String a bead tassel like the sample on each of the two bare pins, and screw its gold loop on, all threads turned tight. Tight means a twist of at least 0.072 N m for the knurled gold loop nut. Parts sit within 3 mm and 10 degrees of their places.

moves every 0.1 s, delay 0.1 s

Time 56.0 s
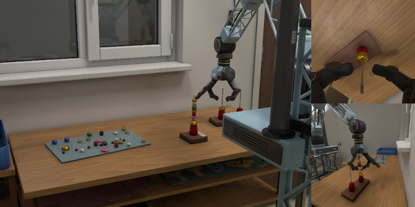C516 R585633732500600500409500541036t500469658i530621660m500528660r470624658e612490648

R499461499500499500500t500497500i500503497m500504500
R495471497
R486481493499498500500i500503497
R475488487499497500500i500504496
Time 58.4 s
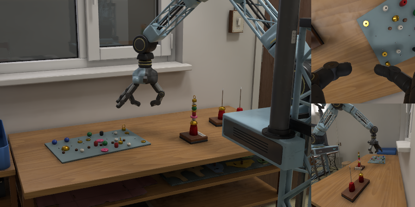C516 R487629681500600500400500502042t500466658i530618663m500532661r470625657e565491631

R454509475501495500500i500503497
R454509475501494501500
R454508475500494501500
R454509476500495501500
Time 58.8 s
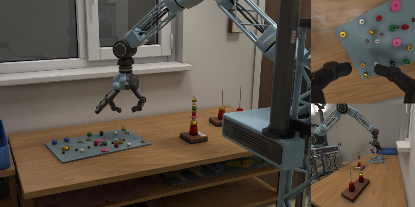C516 R466633670500600500400501494042t500466658i530624657m500532661r470625657e551498629

R454510476500495501500
R455509475500494500500
R455508475500494501500
R454509475500495501500
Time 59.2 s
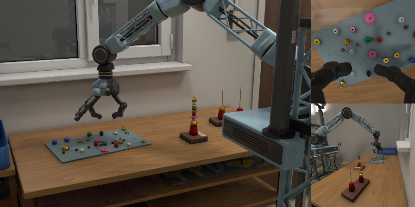C516 R446637660501600500401501485042t500466658i530625657m500532661r470625657e538509625

R454509475500495501500
R454510475501495501500
R454510475501495501500
R456511476500495501500
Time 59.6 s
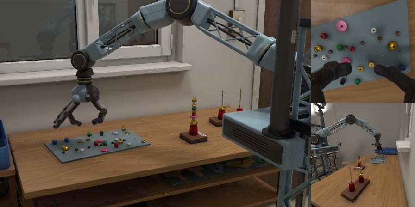C516 R425641649500600500403500478042t500466658i530625657m500532661r470625657e525522619

R462514480500495500500
R471515485500496500500
R482515490500497501500
R492513496
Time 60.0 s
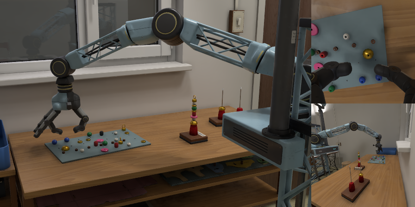C516 R409647640501600500404501471042t500466658i530625657m500532661r470625657e513539613

R498507500501499501500
R500502500
hold
hold
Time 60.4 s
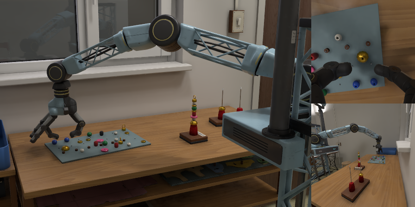C516 R406651639500600500405501469042t500466658i530625657m500532661r470625657e511543611

hold
R500501500
R500507500
R500516500
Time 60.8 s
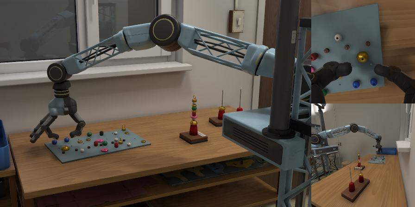C516 R406651639500600500405500469042t500466658i530625657m500532661r470625657e511542611

R500523500
R500525499
R500521499
R500514500
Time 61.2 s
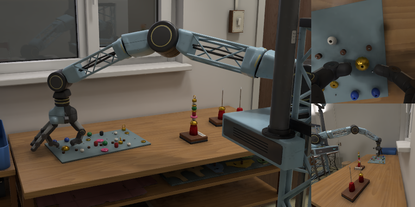C516 R406661639500600500405500469042t500466658i530625657m500532661r470625657e510548612

hold
R501501500
hold
hold
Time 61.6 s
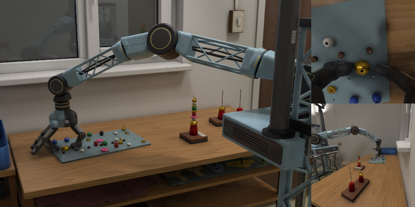C516 R406663639500600500405500469042t500466658i530625657m500532660r470625657e509550612

Rt500503500m500498500
Rt500506500m500495500
Rm500495500
R500500500t500505500m500495500
Rm500495500
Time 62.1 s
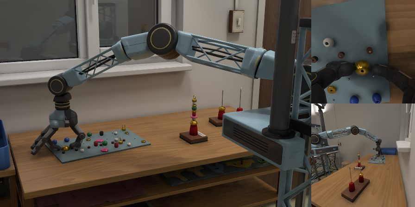C516 R406663639500600500405500469033t500471658i530625657m500527660r470625657e509550612

Rt500502500m500495500
Rt500503500m500495500
Rt500499499m500499499
Rt500500499i500498502m500497498r500498502
Rt500502498i500493506m500494497r500493506
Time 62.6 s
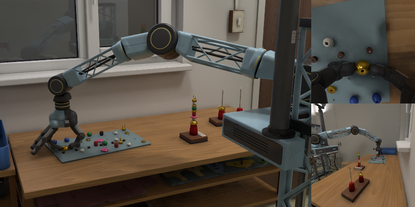C516 R406663639500600500405500469027t500473658i530625657m500523661r470625657e509550612

Ri500493506m500495498r500493506
Rt500504498i500492506m500495498r500492506
Rt500504499i500492506r500492506
Ri500492506r500492506
